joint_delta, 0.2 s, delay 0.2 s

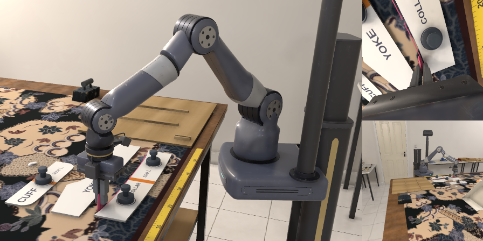R joints -34 54 64 0 63 150, 524 311 34, 0 -1 -100, -90 44 0, 6. Torso joints 446. Base. Camera 381 1291 614, -5 -94 -35, -100 4 4

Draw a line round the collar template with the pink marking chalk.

R489531446498521534499 B500500500
